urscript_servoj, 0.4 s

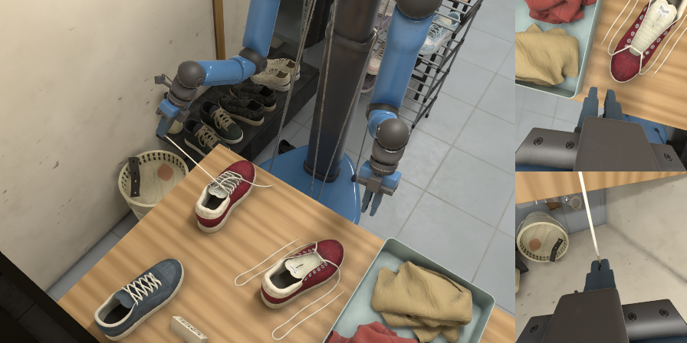R joints 4 9 114 -15 -96 -99, 552 -303 998, 41 -29 -86, 91 7 41, 2. L joints 19 5 128 0 -110 -19, 474 349 1031, 37 12 -92, 3 -99 -12, 13. Torso joints 739. Base. Camera 1162 424 2039, -50 -31 -81, -55 84 2
servoj([0.0625, 0.1575, 1.9850, -0.2678, -1.6770, -1.7328]) # right
rq_move(250) # right
servoj([0.3309, 0.0951, 2.2320, 0.0081, -1.9228, -0.3229]) # left
rq_move(219) # left
set_torso([0.739])
set_base([0.000, 0.000, 0.0000])

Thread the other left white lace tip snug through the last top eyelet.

servoj([0.0584, 0.1521, 1.9914, -0.2642, -1.6841, -1.6919]) # right
rq_move(255) # right
servoj([0.3316, 0.0978, 2.2276, 0.0044, -1.9236, -0.3318]) # left
set_base([0.000, 0.000, 0.0004])
